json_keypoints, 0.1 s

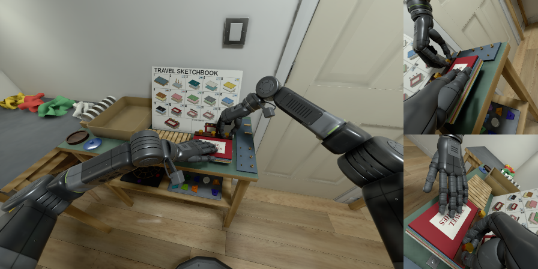R 590 -69 877, -1 5 -100, 3 100 5, 10, tips 15 35 124, 24 60 126, 6 61 124, -10 40 63, -21 39 57. L 453 55 831, 9 -8 -99, -67 73 -12, 30, tips 56 -104 75, 27 -143 96, 4 -153 102, -18 -145 98, -40 -123 85. Base. Head 4 33. Camera 170 6 1259, 73 6 -68, 7 -100 -1
{"right": {"points": [591.3, -74.4, 996.9, 589.8, -83.6, 876.3, 590.5, -53.6, 877.8], "thumb": [15.4, 35.5, 124.0], "index": [24.2, 60.0, 126.0], "middle": [6.4, 61.1, 124.1], "ring": [-9.7, 40.4, 63.0], "little": [-20.8, 39.2, 56.8]}, "left": {"points": [442.9, 64.7, 950.6, 436.7, 73.4, 828.5, 470.2, 36.9, 834.4], "thumb": [55.9, -103.5, 74.9], "index": [27.1, -143.3, 96.5], "middle": [4.4, -153.5, 101.6], "ring": [-18.0, -145.0, 97.6], "little": [-39.7, -122.7, 85.0]}, "base": [0.0, 0.0, 0.000], "head": [0.068, 0.571]}

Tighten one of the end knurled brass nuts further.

{"right": {"points": [590.8, -74.6, 996.9, 585.8, -77.6, 876.6, 593.9, -59.4, 877.5], "thumb": [17.3, 59.1, 114.2], "index": [21.2, 45.0, 120.0], "middle": [6.0, 52.4, 120.0], "ring": [-9.7, 40.4, 60.6], "little": [-19.9, 39.2, 54.4]}, "left": {"points": [447.0, 62.1, 941.1, 439.7, 70.3, 820.4, 463.2, 44.9, 822.2], "thumb": [56.0, -103.9, 75.2], "index": [27.2, -143.2, 96.5], "middle": [4.6, -134.0, 119.1], "ring": [-17.9, -144.4, 98.2], "little": [-40.0, -122.0, 85.6]}, "base": [-0.1, 0.0, 0.000]}
